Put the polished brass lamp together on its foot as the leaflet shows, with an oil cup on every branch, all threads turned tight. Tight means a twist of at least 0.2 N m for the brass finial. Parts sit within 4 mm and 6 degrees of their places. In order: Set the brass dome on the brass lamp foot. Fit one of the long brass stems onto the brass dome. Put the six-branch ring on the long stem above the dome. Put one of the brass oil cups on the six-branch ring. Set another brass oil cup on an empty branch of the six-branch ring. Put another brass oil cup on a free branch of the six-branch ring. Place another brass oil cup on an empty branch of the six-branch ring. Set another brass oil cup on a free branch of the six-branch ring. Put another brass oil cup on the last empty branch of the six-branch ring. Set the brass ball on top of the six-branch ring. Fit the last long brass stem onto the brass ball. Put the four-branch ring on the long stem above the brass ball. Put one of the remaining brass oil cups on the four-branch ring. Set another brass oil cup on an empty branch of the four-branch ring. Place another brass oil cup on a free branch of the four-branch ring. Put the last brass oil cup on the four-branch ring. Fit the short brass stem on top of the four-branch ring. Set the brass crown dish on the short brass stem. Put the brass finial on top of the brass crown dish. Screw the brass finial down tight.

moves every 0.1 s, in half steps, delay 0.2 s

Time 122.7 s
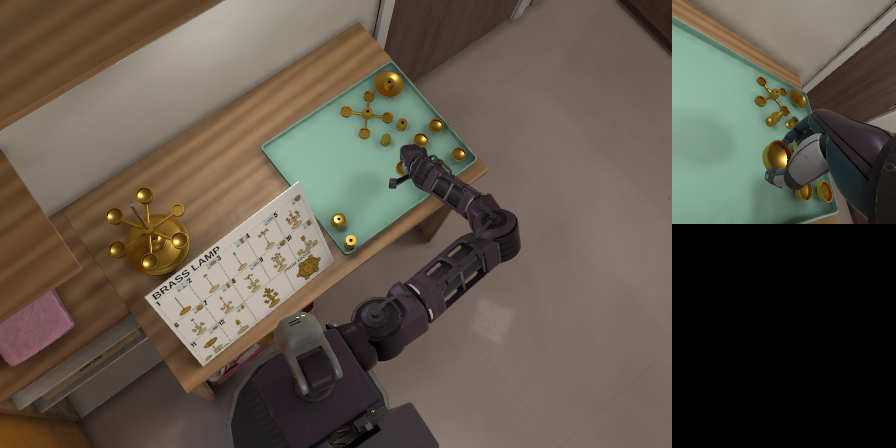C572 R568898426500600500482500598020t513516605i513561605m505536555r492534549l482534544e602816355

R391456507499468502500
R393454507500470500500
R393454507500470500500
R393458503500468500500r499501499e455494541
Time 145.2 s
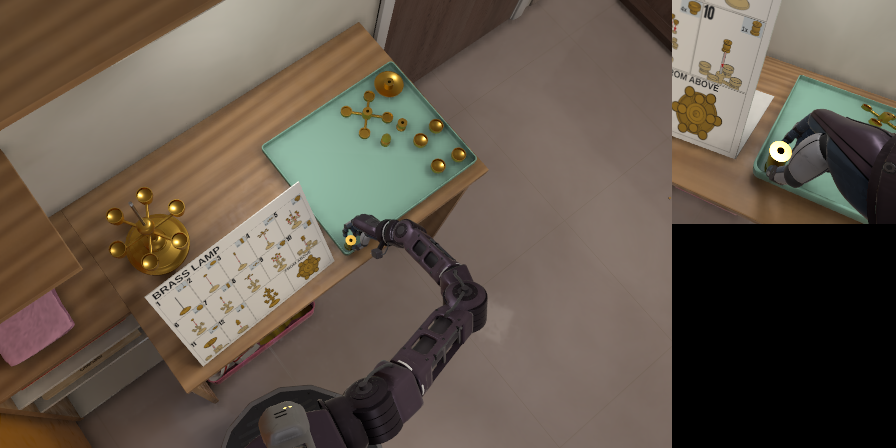C572 R538914379466591475442500581015t513520605i513559605m505536562r492534556l482533550e589837322

Ri500495500
Rt500501500i500499500
Rt500507498i500494498m500500499r500500499l500500499
Rt500510498i501493497m500500497r500500497l501500498
Ri501493498
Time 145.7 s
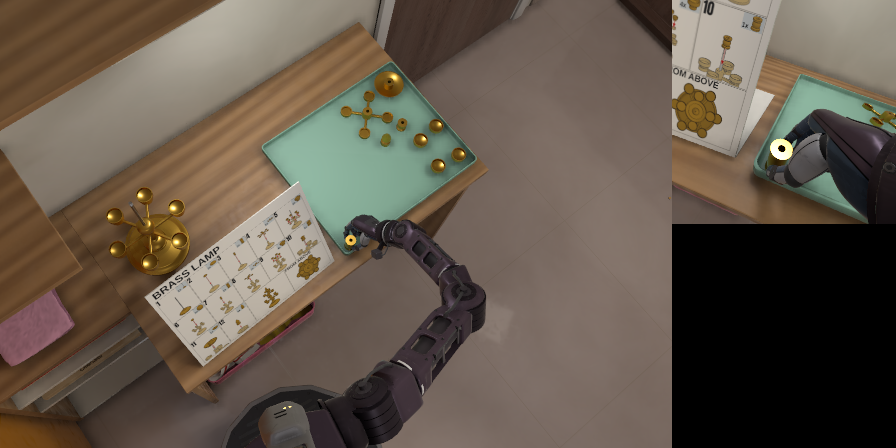C572 R538914379466591475442500581014t513520605i513555606m505537562r492534556l482533550e589837322

Ri501493498m500500497l501500498
Rm500500497r500500498l500500498
Rr500500498l500500498
Rm500500497r500500498l500500498
hold
Rm500500497r500500498l500500498
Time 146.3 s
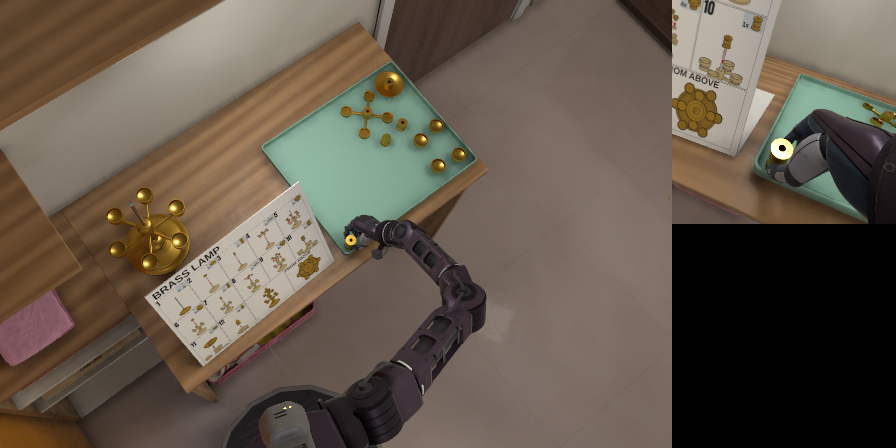C572 R538914379466591475442500581011t513521604i513554605m505537556r492534551l482533546e589837322

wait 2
R498496499m500501499r499501499l500501499
R498492499
R498490499
R498486499
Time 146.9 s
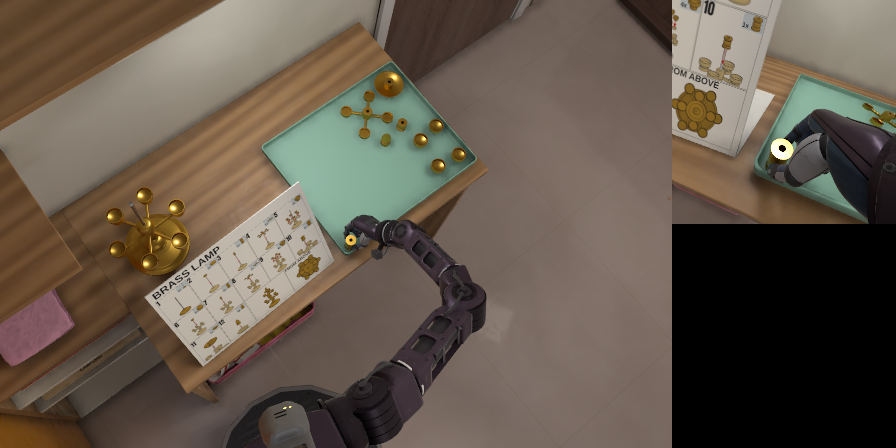C572 R538914379466591475442500581012t513522604i513554605m505537554r492534549l482533544e589837322

R499472497r500501499l500501499
R496452499
R484424498t501509498i501492498
R467404499t501510498i502490498r500501499
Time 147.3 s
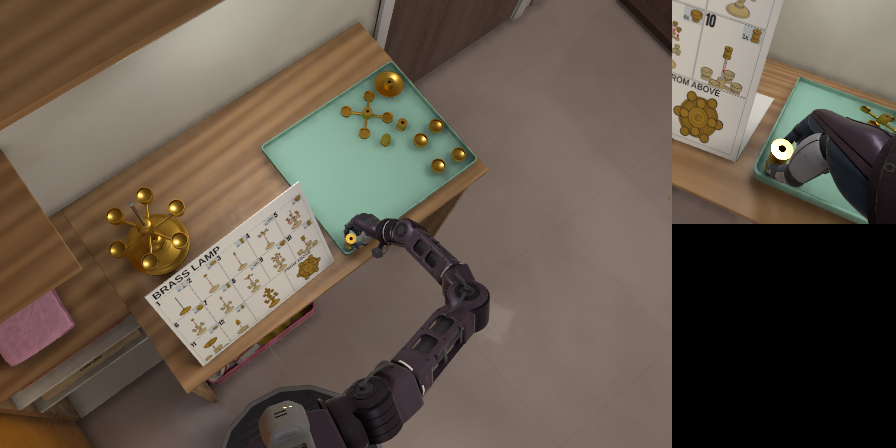C572 R538910379466591475442500581012t513522604i513554605m505538553r491535548l482534543e591835322

R452396498t501512497i502488497m500500499
R441400498500502500500t501514497i502486496
R437400499t502515496i502485495e499464510
R435400498t502517495i503483494
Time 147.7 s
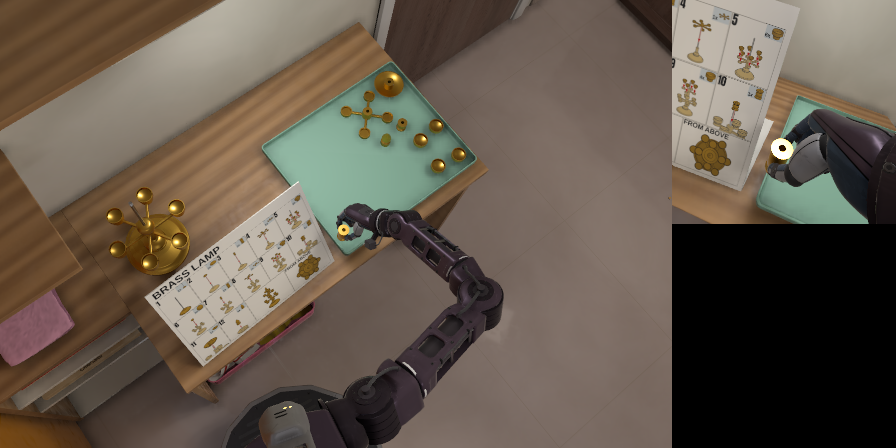C572 R530891379466591476442500581011t513522604i513554605m505538553r491536547l482535543e594825322

R436400496
R436402496t502519494i503482493
R437402499
R437402499498502499500
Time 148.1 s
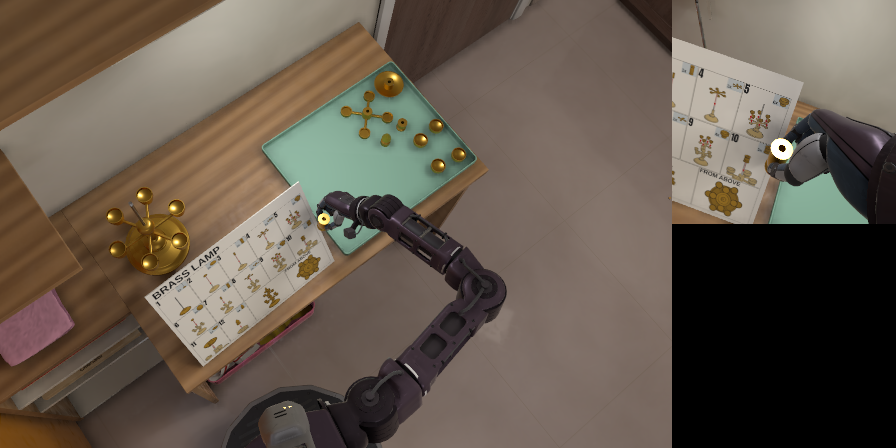C572 R517870379466591476443500582010t513523604i514553605m505538553r491536547l482535543e593819324

R436402496
R436400496
R436402496e458472534
R433404497e450468537
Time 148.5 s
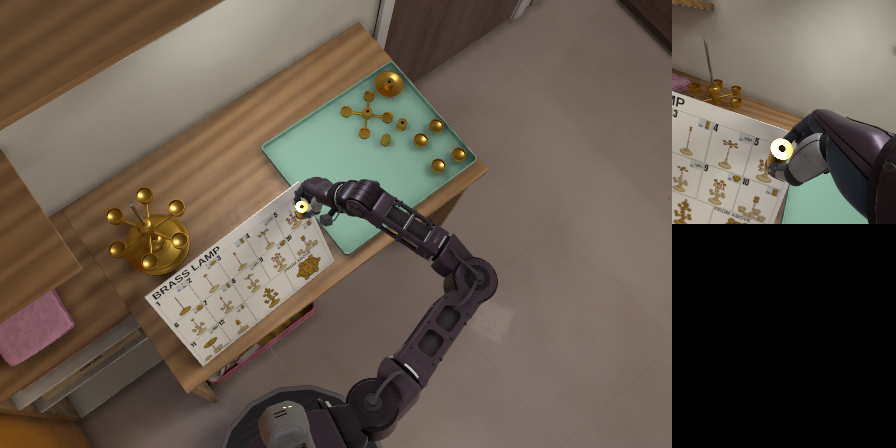C572 R504850378466591476443501582010t513523604i514553605m505538553r491536547l482535543e588816330

R422410498502502501500e437468539
R414420497e431468537
R404436495
R395454496
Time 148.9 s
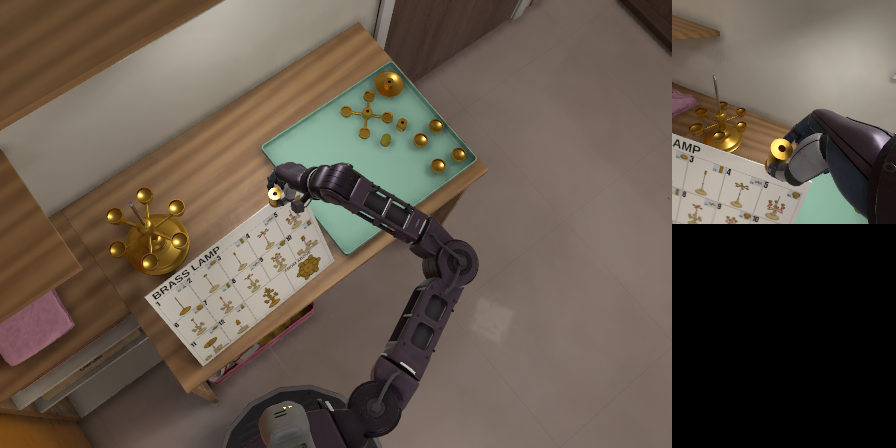C572 R487829378465591476444500583010t513523604i514553605m505538553r491536547l482535543e573808339

R389472496500502500500
R387490496
R385506495
R387516496e403496510
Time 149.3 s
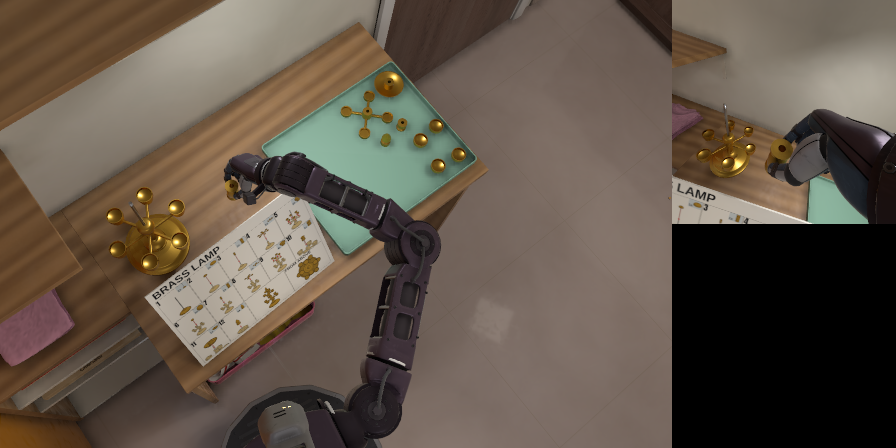C572 R467823378466591476445501583010t513523604i514553605m505538553r491536547l482535543e558805344

R387522496502502501500e401498503
R387520496e395500496
R385522495e390504488
R386520497e389504477
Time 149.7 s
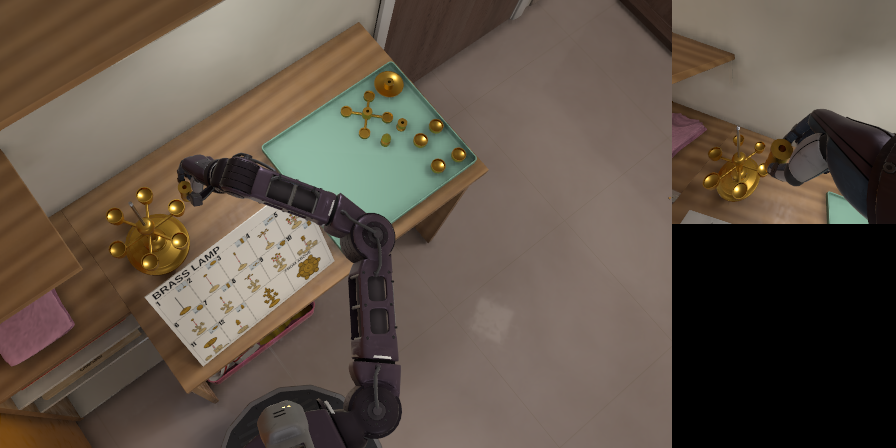C572 R443826377466591476445501584010t513523604i514553605m505538553r491536547l482535543e536803346

R393518498501502503500t503519494i501483494
R408516497
R437524497502502501500
R467530497
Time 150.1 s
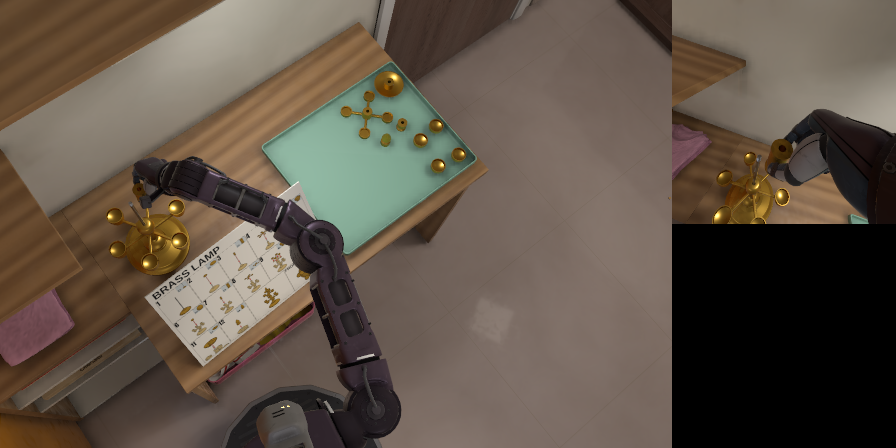C572 R420830376465591476446501584010t514523604i513553605m505538553r491536547l482535543e513804342

R489522500
hold
hold
hold
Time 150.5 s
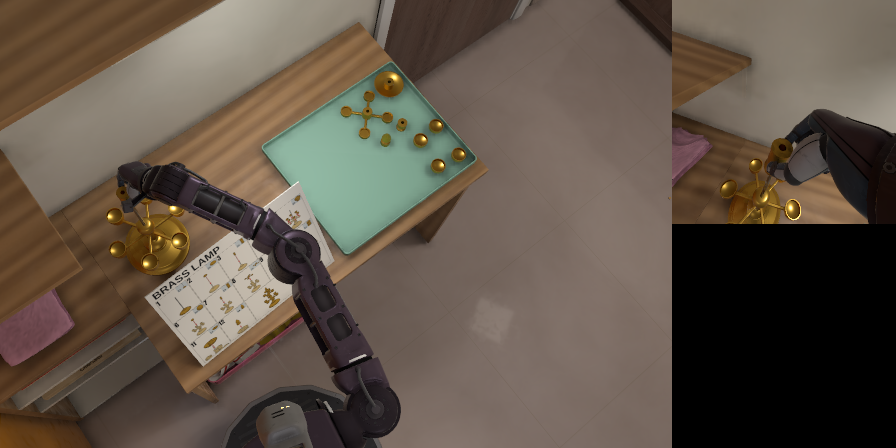C572 R414835376465591477446501584010t515523604i513554605m505538552r491536547l482535543e502806337

hold
hold
R501498496
Rt500518494
R501498496
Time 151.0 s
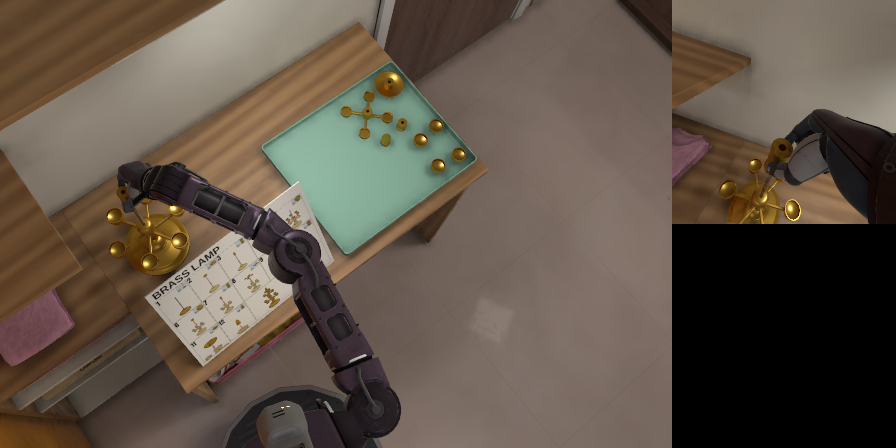C572 R414835376465591477446500584010t515523604i513554605m505538552r491536547l482535543e503806337

hold
hold
R501500496502500501500
R502502494504500501500
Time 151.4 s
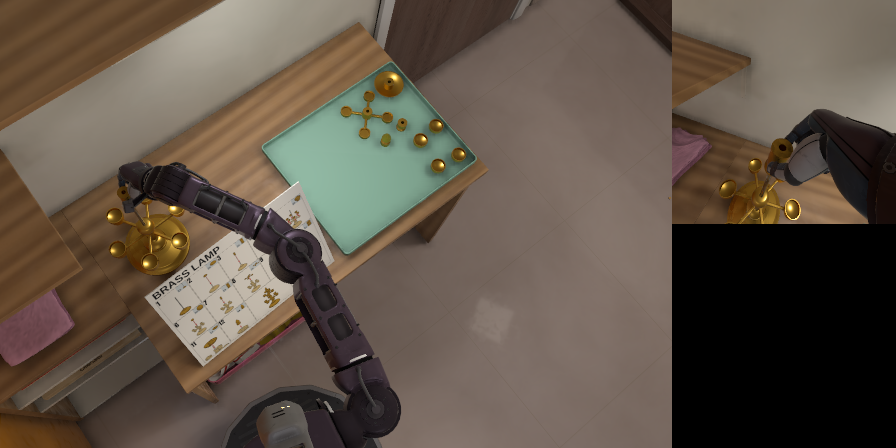C572 R414835376465591477446500584010t514523604i513554605m505538552r491536547l482535543e503806337

R502504494
R501506496
R499508497
R499508497
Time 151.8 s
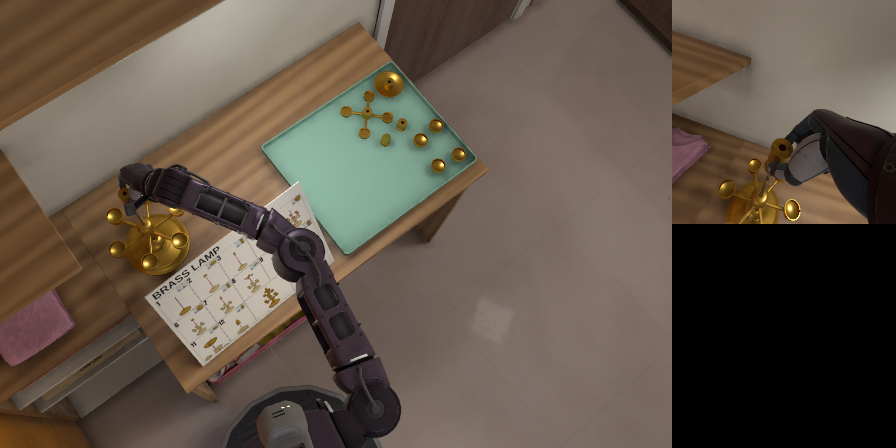C572 R415836376464591479446499584010t514523604i513554605m505538552r491536547l482535543e504807338

R499504496
R501500496t499518494i503482493
hold
hold
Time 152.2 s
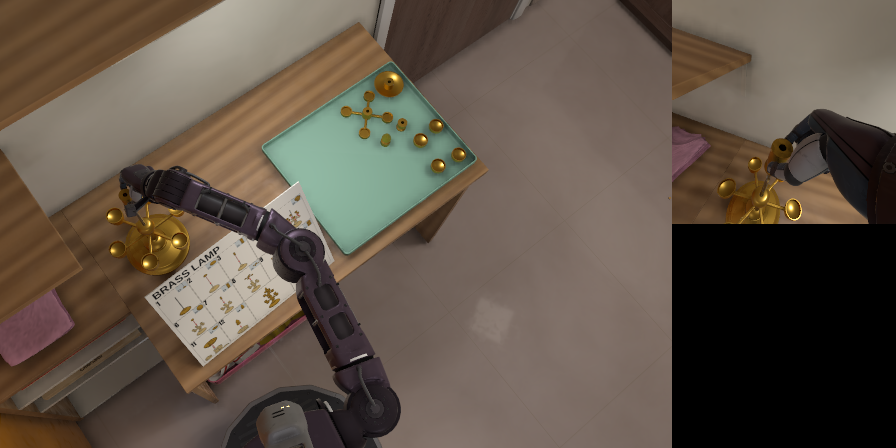C572 R415838376464591479446499584010t514523604i513554605m505538552r491536547l482535543e505808338

hold
R499516496
R499538496
R499558497
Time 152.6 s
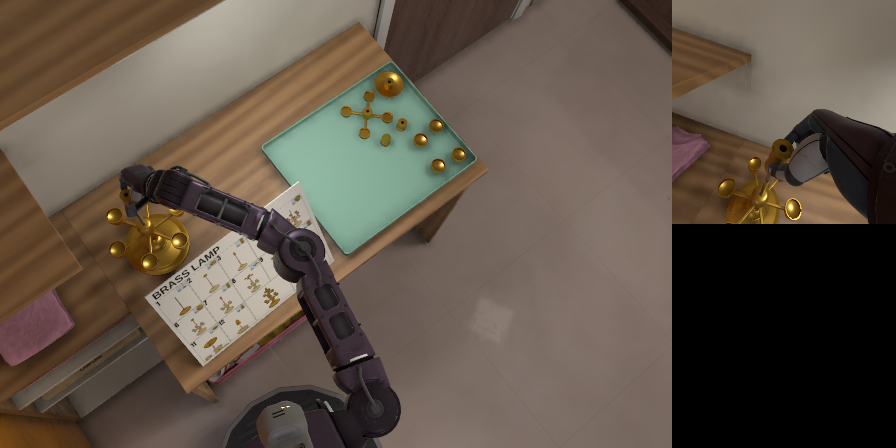C572 R415838376464591479446499584010t512523604i513554605m505538552r491536547l482535543e505808338

R501570498
R501580496e502538501
R501586498
R501584498
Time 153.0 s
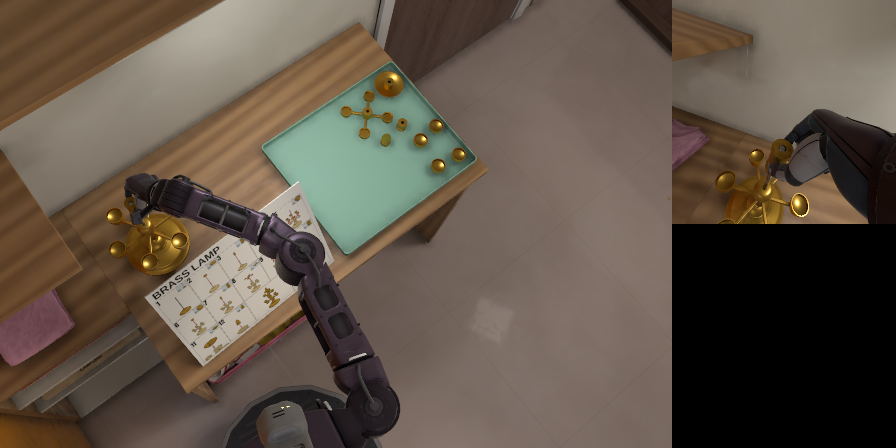C572 R414851376464591478446499584010t512523604i513553605m505538552r491536547l482535543e505814339

R501578498503500499500
R501560498
R501540498t501514496i502487496
R501520498t501505499i501495499
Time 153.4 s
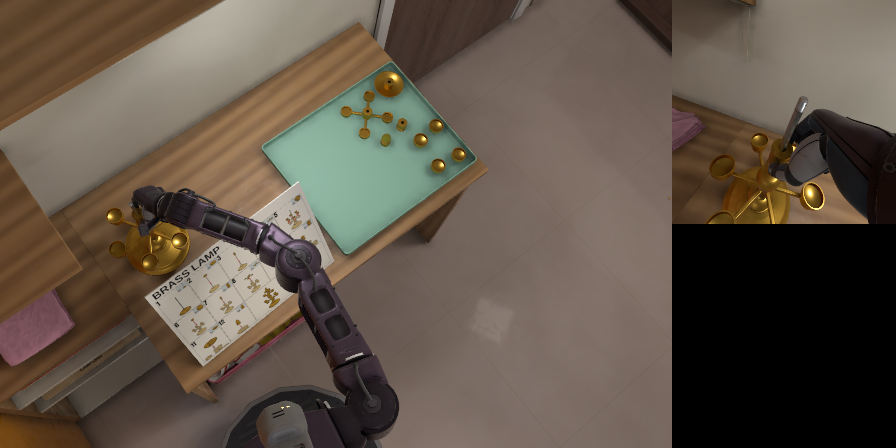C572 R415869376465591479446498584010t512523604i513553605m505538552r491536547l482535543e505823337

R501508498t500499500i500501500
R501500498500500500500t500497500i500503500
Rt499495500i500505500
R499500497t500493500i500508500m500499504r500500501l500500501
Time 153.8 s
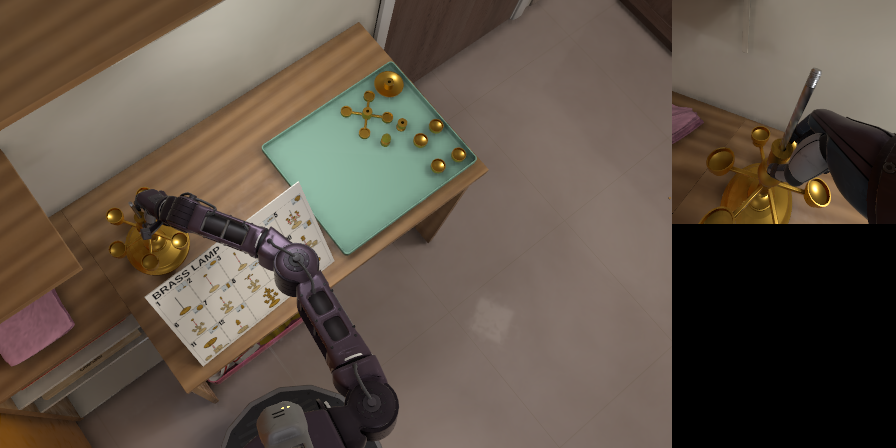C572 R415872376465591479446498584013t513521604i513556605m505538552r491536547l482535543e504827336

Rt500495500m500500505r500498505l500498505
Rt500498500i500503500m500500506r500499504l500499503
Rm500500505l501498503
R504488499m500500504r500499503l501499502
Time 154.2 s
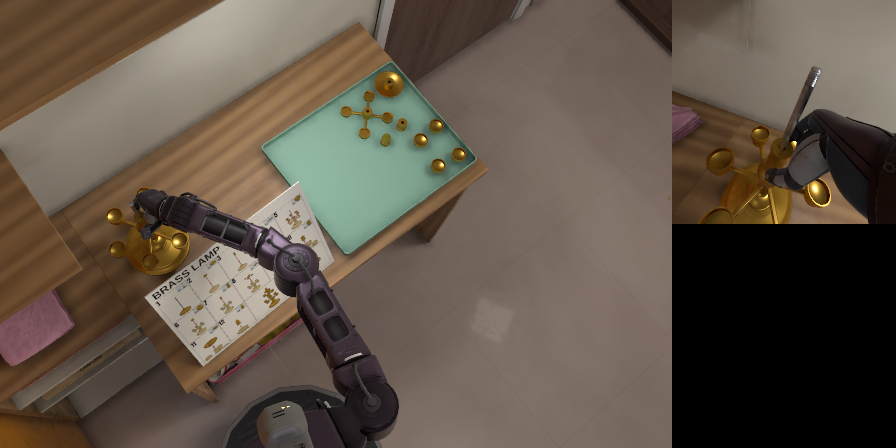C572 R415873376465591479446498584022t513515604i513563605m505537557r492534551l482533546e504827336

R515470505m500499503l501499502
R536458519500502500500t500497500i500503500m500500502r500499503
R560460534500504500500l500500501e556474528
R580470544500510500500i500503500l500500501
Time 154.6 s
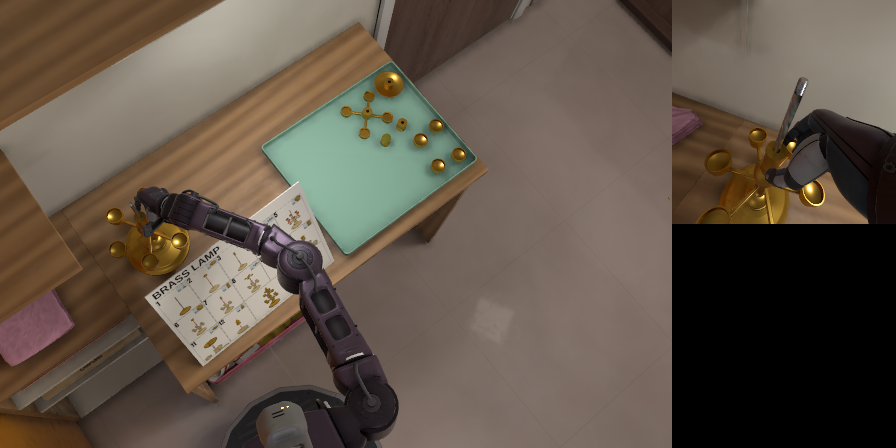C572 R417869377465591479446498584022t512515604i513563605m505537561r492533554l482532548e505825337

R593480548500520500500r500500501
R598490548498530499500
R600494548498536499500l500501501
R598496548500538500500
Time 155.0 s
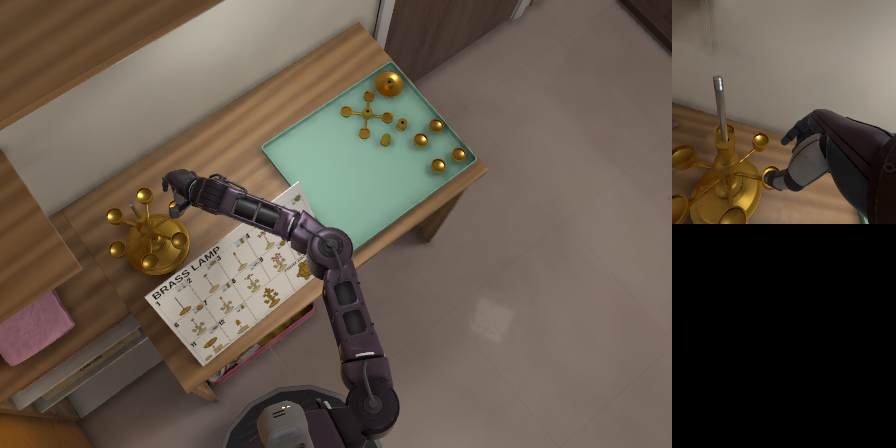C572 R434864387462591483456498590026t512513604i513566605m505537562r492533555l482532549e520821343

R598496548500536500500
R599496550500536500500e563490503
R599498550500538500500
R598496548500538500500
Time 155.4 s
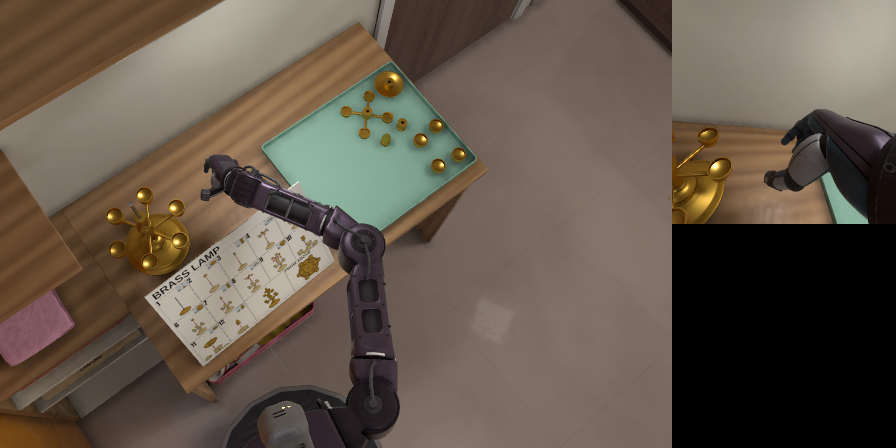C572 R457863400459591495484499599026t512513604i513566605m505537562r492533555l482533550e539820346

R598496548500538500500
R598496548500538500500
R600496548500538500500e535490498
R598500546498538499500e532494494
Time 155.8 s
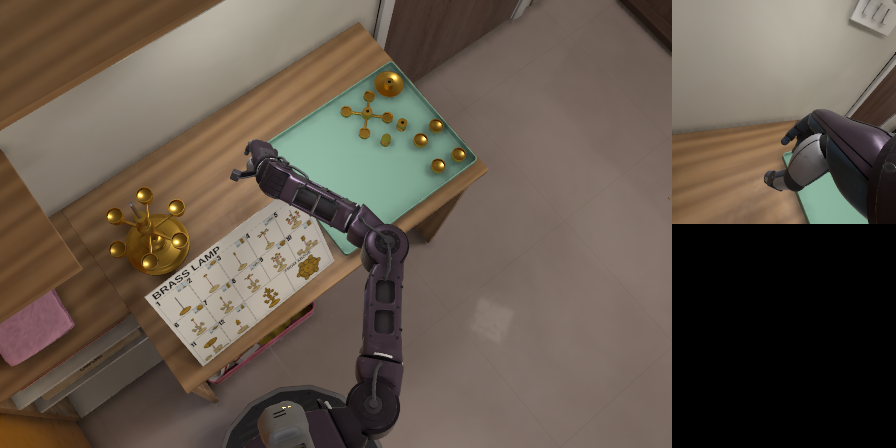C572 R478862412458591506512499599026t512513604i513566605m505537562r492533555l482533550e549820346

R597502543501538498500e527496495
R597512537501538498500
R595518530500538500500
R591528518500540500500
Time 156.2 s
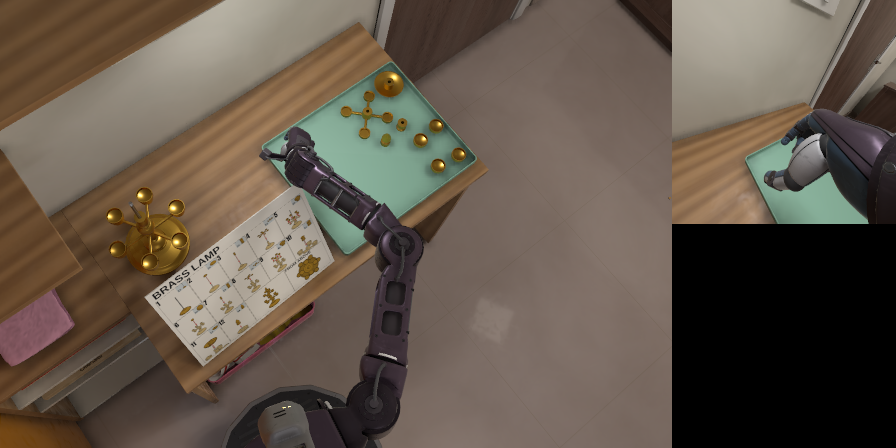C572 R496863421461591516535499593026t512513604i513566605m505537562r492533555l482533550e554819345

R588538510500540500500
R587546501500538500500
R585556494500538500500
R582566485501538498500
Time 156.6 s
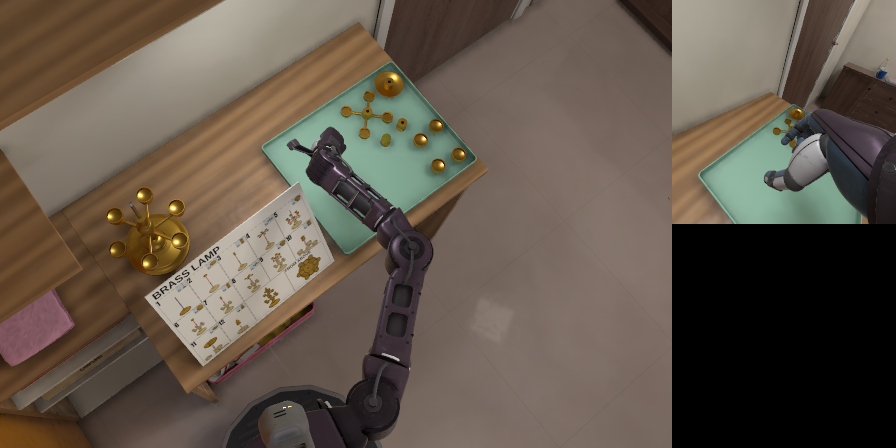C572 R515870426466591525560500580026t512513604i513566605m505537562r492533555l482533550e559822344

R578572479501538498500e519524488
R575574476500538500500
R573572475500538500500
R564562476500532500500
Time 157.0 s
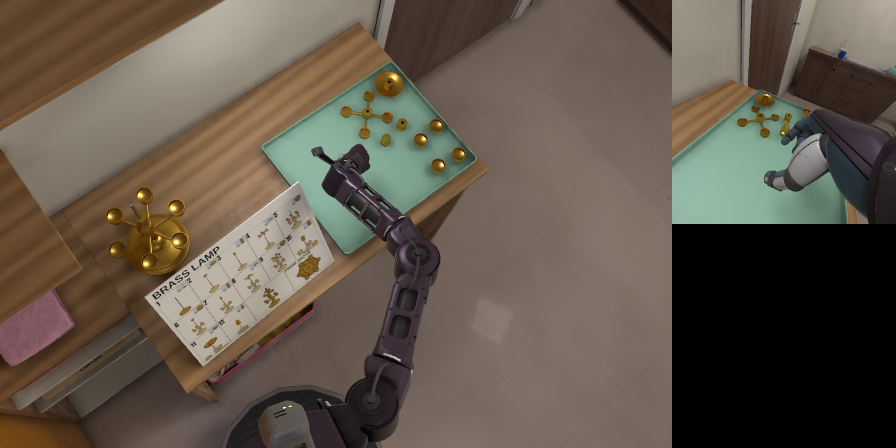C572 R533884423475591534580500560026t512513604i513566605m505537562r492533555l482533550e564827341

R545546482500524500500
R527528489501514498500
hold
R501502496
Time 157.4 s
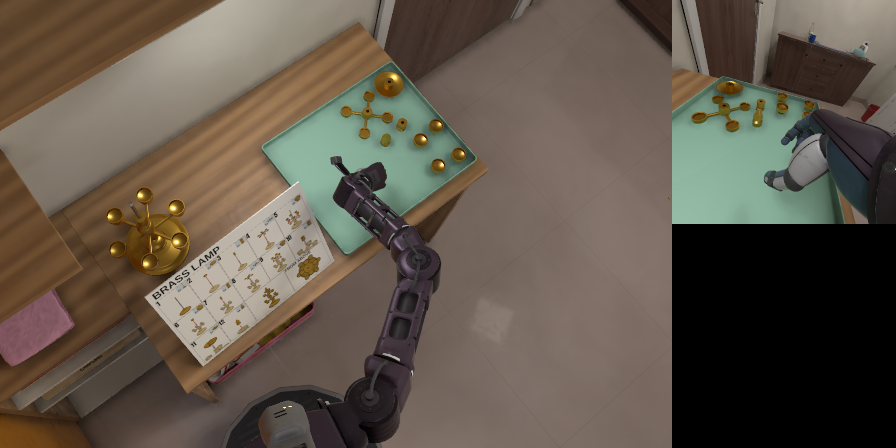C572 R545896420482591538591500542026t512513604i513566605m505537562r492533555l482533550e566833339

R499498497500500500500
hold
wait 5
B502497501
B508489503
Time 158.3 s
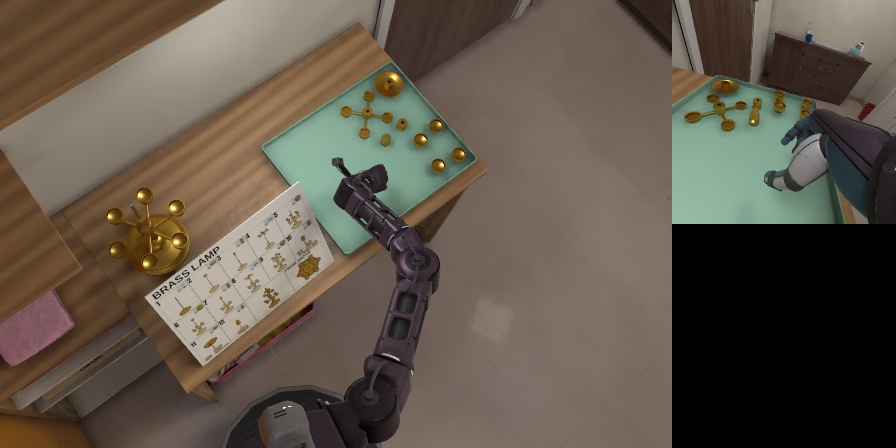C572 R546897420483591539591500541026t512513604i513566605m505537562r492533555l482533550e565833339

B516479507
B523468510
B529460513
B533454515
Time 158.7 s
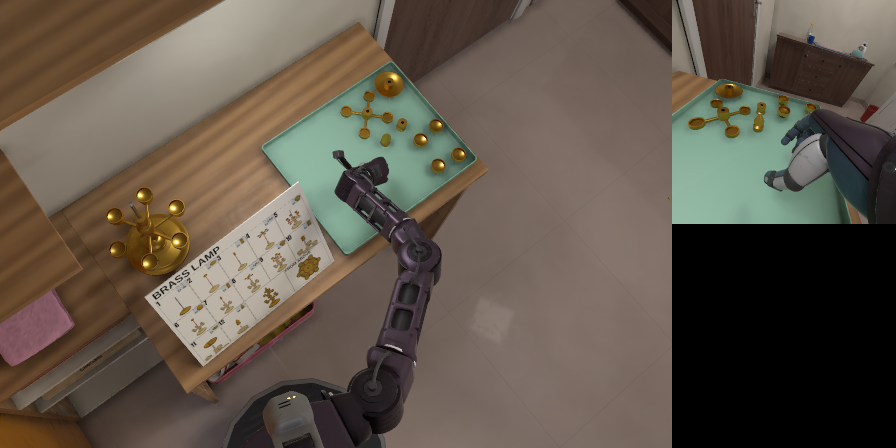C572 R547897429482591539590499543026t512513604i513566605m505537562r492533555l482533550e568833349

R497500501 B535452516
B536451516
B534454514
B529460513
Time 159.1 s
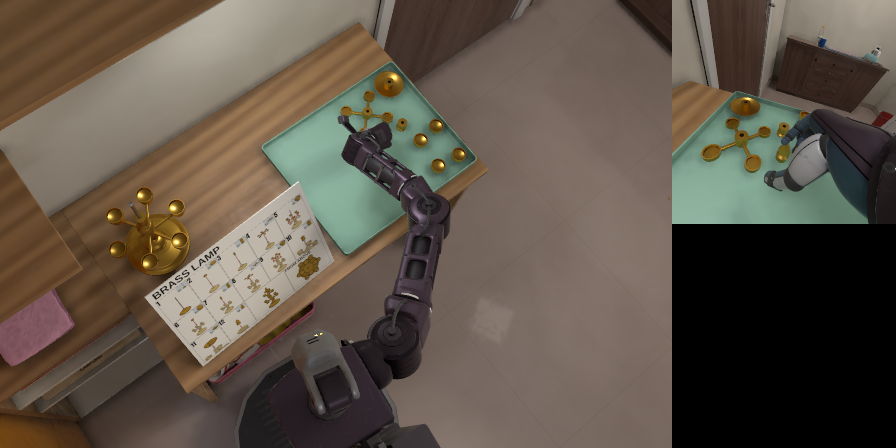C572 R549897451480591537588500547026t512513604i513566605m505537562r492533555l482533550e572833368

B523468510
B515479507
B507490503
hold
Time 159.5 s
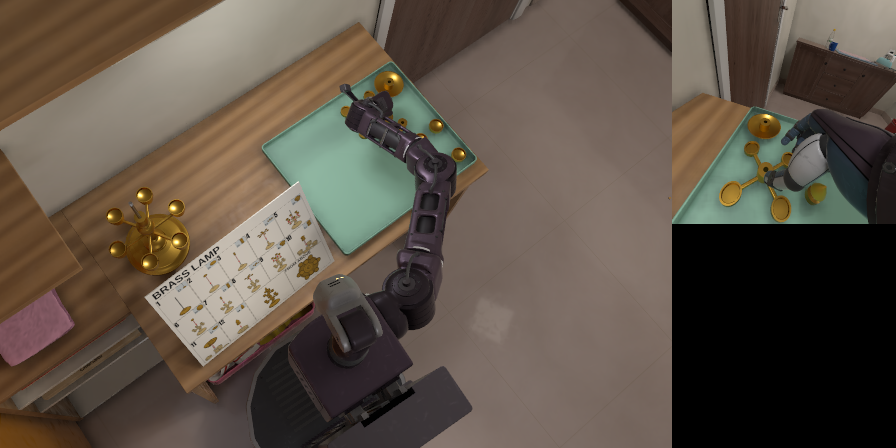C572 R549898471479591536587500550026t512513604i513566605m505537562r492533555l482533550e576833391

hold
hold
hold
hold
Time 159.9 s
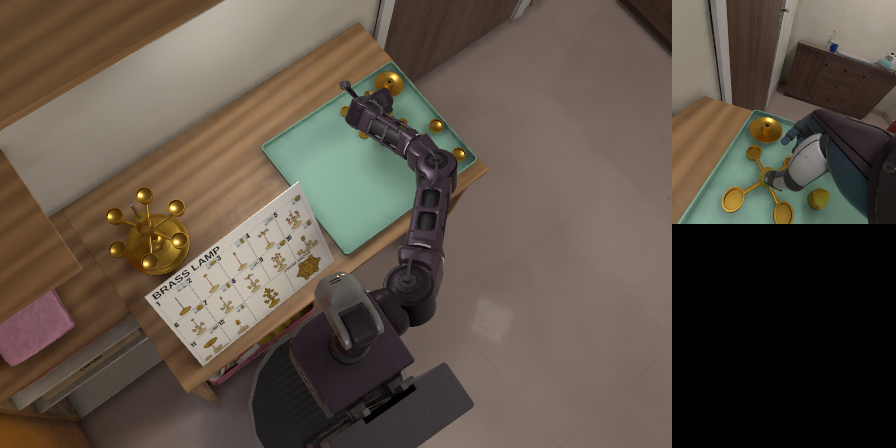C572 R549897472479591537586499550026t512513604i513566605m505537562r492533555l482533550e577833394

hold
hold
R500512500
R501528503
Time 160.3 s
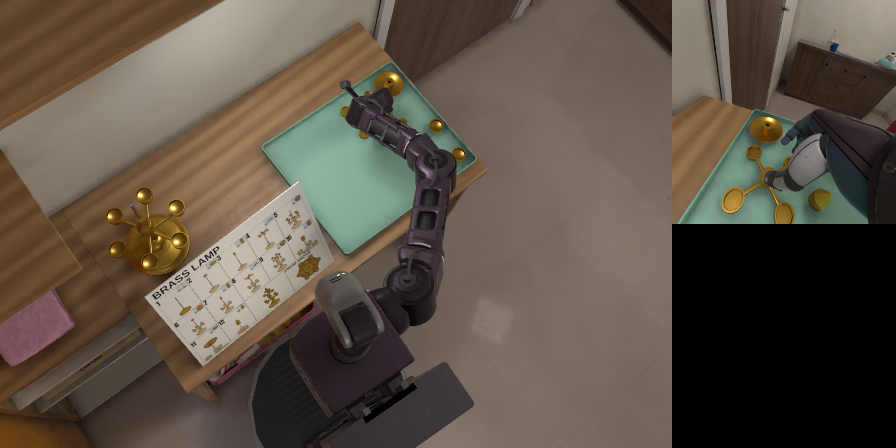C572 R549897472479591537586500550026t512513604i513566605m505537562r492533555l482533550e576833394

R499544502
R497550501
R501544498
R501530498
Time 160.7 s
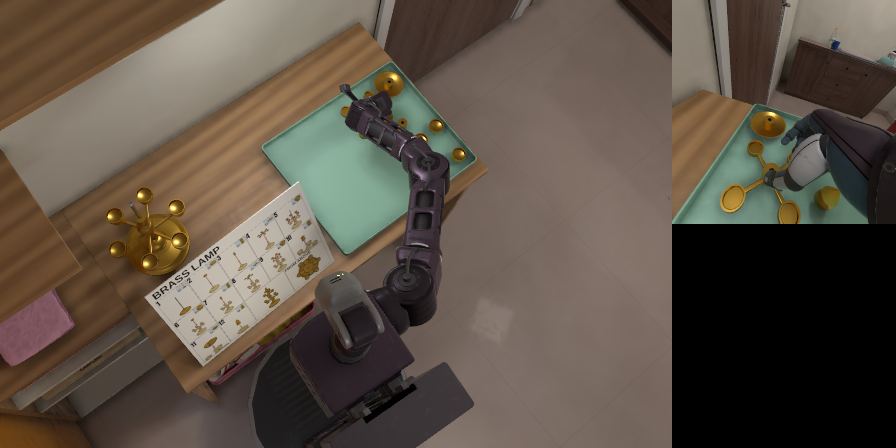C572 R549906473479591536586500550026t512513604i513566605m505537562r492533555l482533550e572838393

R499516497
R499504497
hold
hold
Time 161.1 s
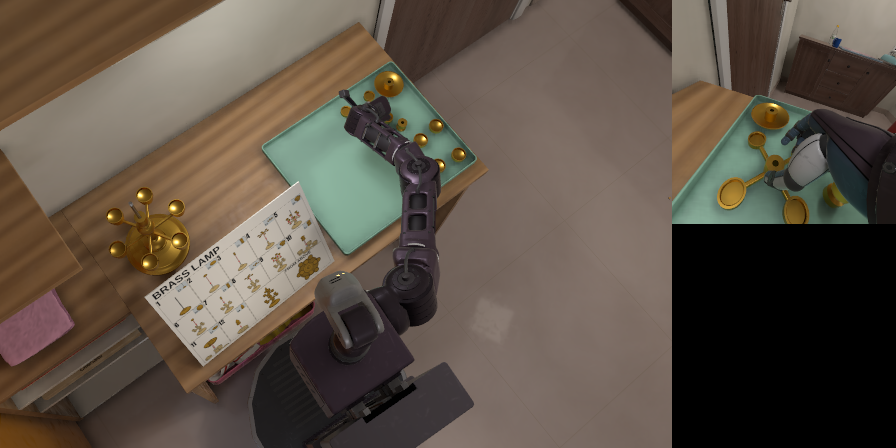C572 R549910473479591537586500550026t512513604i513566605m505537562r492533555l482533550e569841393

R499518497
R499536497500498500500t500505500i500495500
R499542497
R499532497t500505500i500495500
R499518497t500504500i500495500
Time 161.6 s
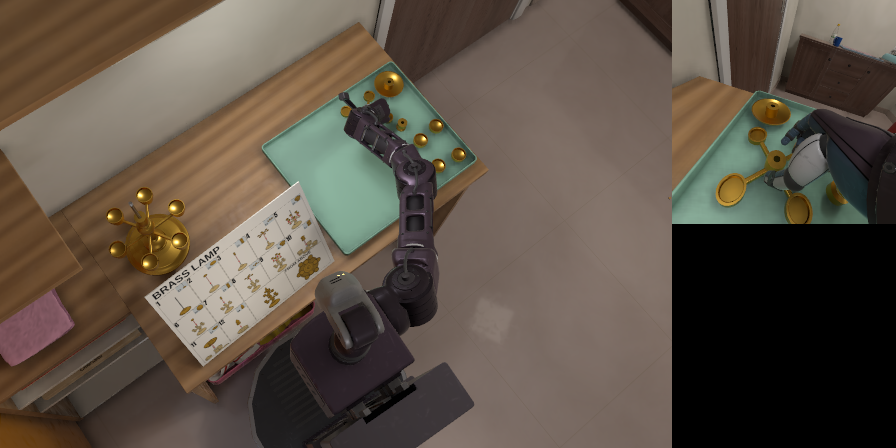C572 R549914473479591536586500551025t512513604i513565605m505537562r492533555l482533550e567843392

R501504498t500504500i500495500
Rt500504500i500494500
Rt500504500i500494500
Rt500501500i500498500
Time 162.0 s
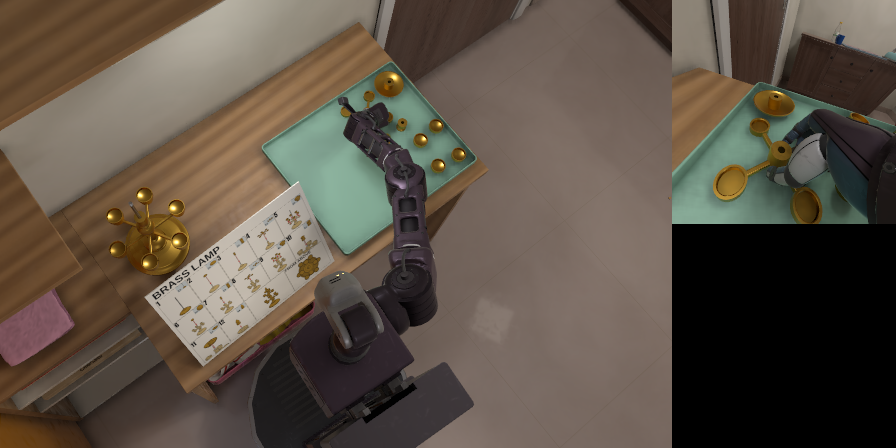C572 R549919473479591536586500551015t513519605i513558606m506537562r492533555l482533550e563846391

R499498497t501511497i502489496m500500499r500501499l500500499
Rt502521493i503480492m500500497r500500497l500500498
Rt502527490i504475489l501500498
Rm500500497r500500498l501500498
Ri504475489m500500497r500500498l501500498
Ri503474489r500500498
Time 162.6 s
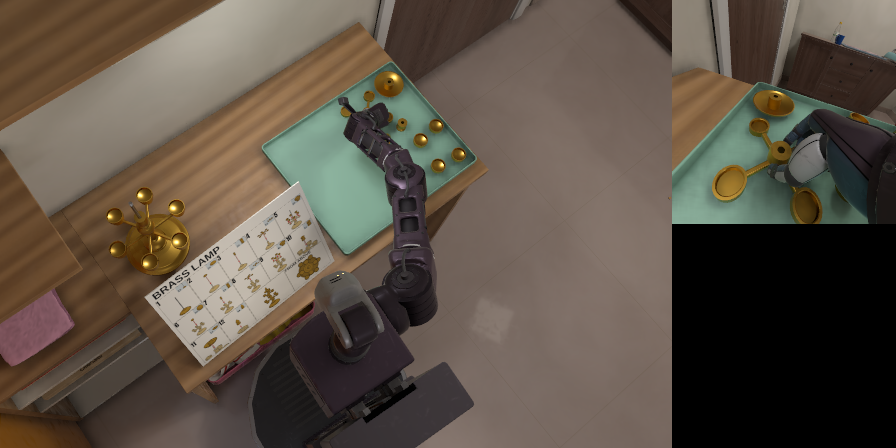C572 R549919473479591536586500551012t513522604i513555605m506537560r492534553l482533549e563846391

R499484497t503525491m500500497r500500498l500500498
R499462497
R491438491502496501500m500500498r500500498l500500498
R476422480502486501500m500500498r500500498e566448511
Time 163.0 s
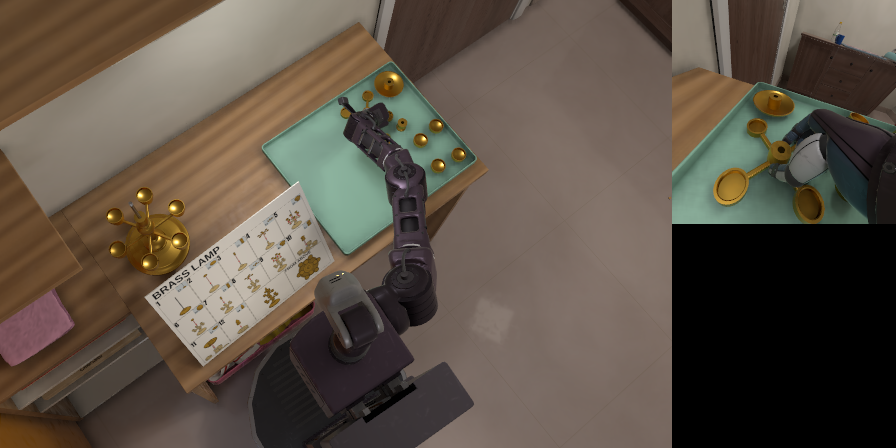C572 R549918473479591536586500551011t512522604i513555605m506537557r492533551l483533546e563846391

R460424468500476500500
R445436458500466500500t504526490m500501498r500501498l500501499
R434448453500462500500
R431450450500460500500
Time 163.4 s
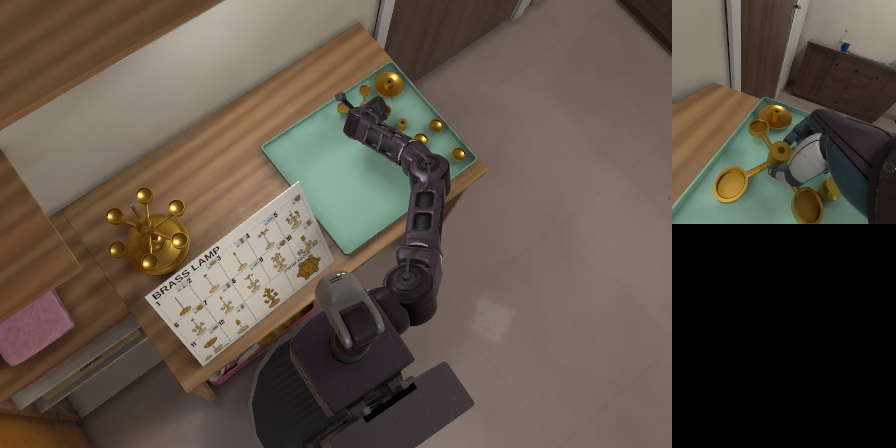C572 R543903469475591534579500561011t512522604i512555605m506537554r492533549l482533544e578835393

R431450450500460500500
R432450452499460502500r499501499l500501499
R430450451499460502500e512472503
R430450451500458500500
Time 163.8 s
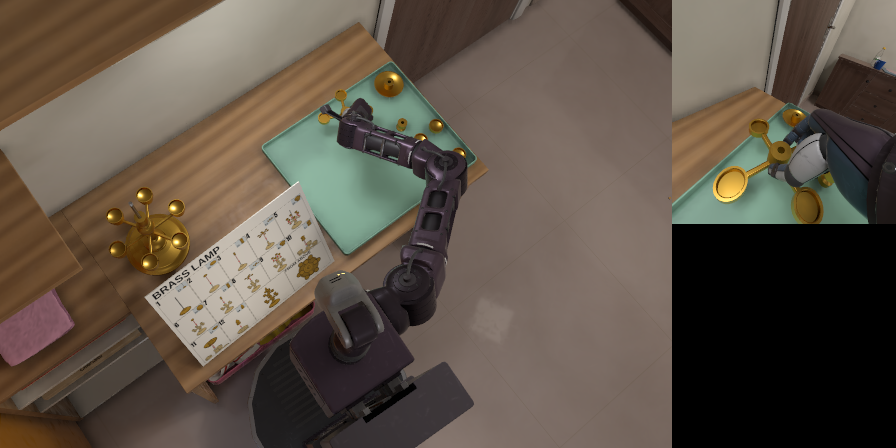C572 R531895460467591527562499578012t512522604i512555605m506538553r492534548l482534544e583832392

R430452451500460500500
R430452451500460500500
R430450451500460500500
R432450452500460500500
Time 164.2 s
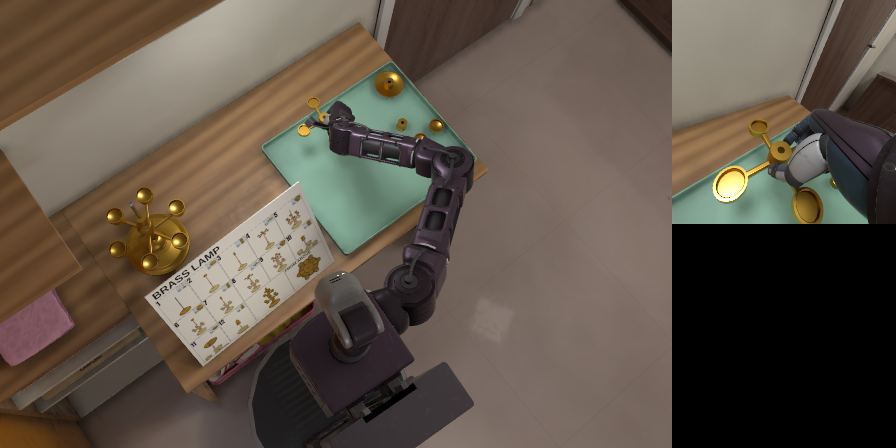C572 R515884448460591515534499594012t512522604i512555605m506538553r491535547l482535543e584827393

R432450452499460502500
R432452452497460501500e484476510
R430450451500460500500
R430450451500460500500
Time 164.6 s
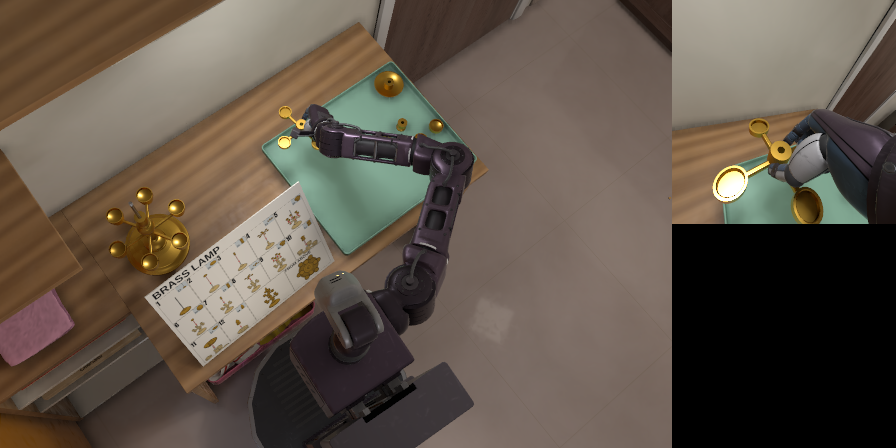C572 R501875438458591503506500600012t512522604i512555605m506538553r491535547l482535543e582823395

R432452452500462500500
R432452452500462500500
R430452451500460500500
R430450451499460502500e462474511
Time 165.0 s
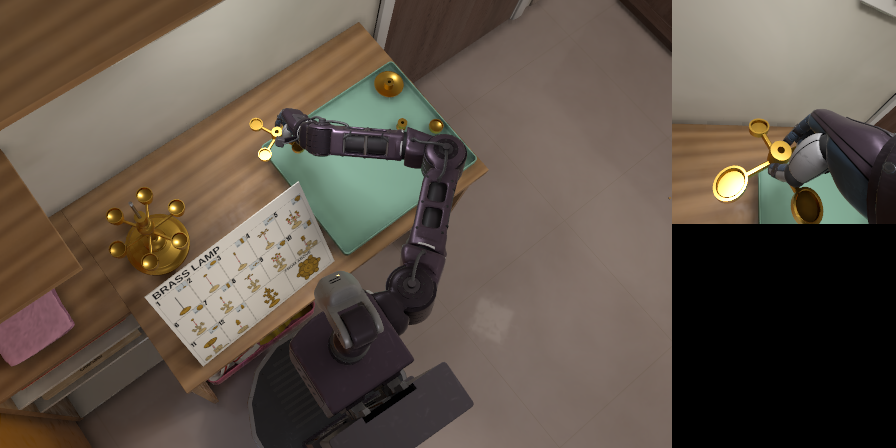C572 R486865428459591491478500598012t512522604i512555605m506538553r491535547l482535543e575819397

R432450452499462502500e455474510
R432450452500462500500e456474508
R431452450500462500500e450474507
R430452451500462500500
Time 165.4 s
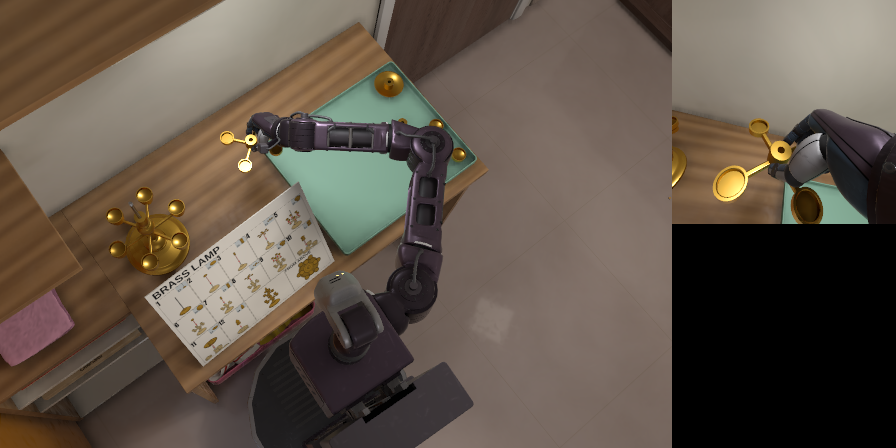C572 R474857419462591481455500589012t512522604i512555605m506538553r491535547l482535543e569816399

R430452451500460500500
R430450451502460501500
R426454447500462500500
R422456445500462500500
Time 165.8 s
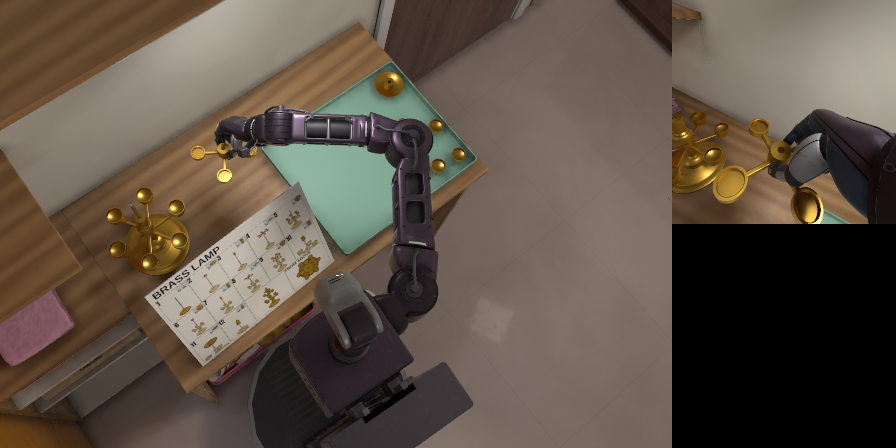C572 R459847409470591471431500573012t512522604i512555605m506538553r491535547l482535543e557811400

R416460440499462502500
R412466438499464502500e406486478
R409472435502466501500
R407480434502470501500
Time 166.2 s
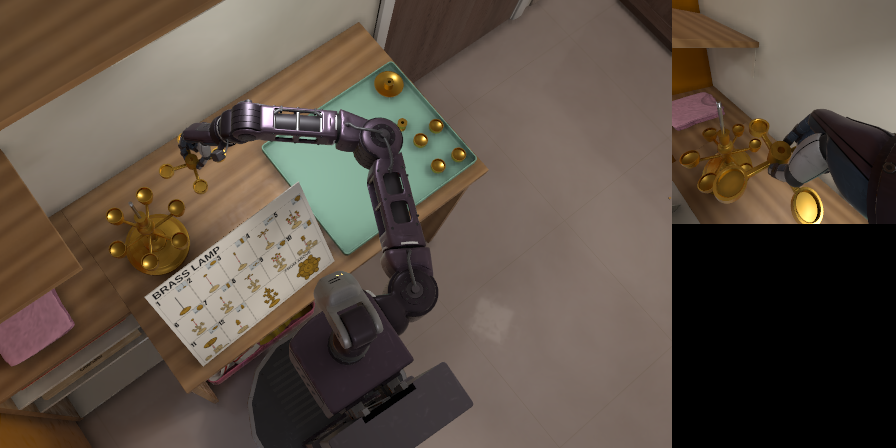C572 R444839397479591463414500551012t512522604i512555605m506538553r491535547l482535543e540808397

R410490433500474500500
R413500437500478500500
R429510449501484503500
R455522465501490503500
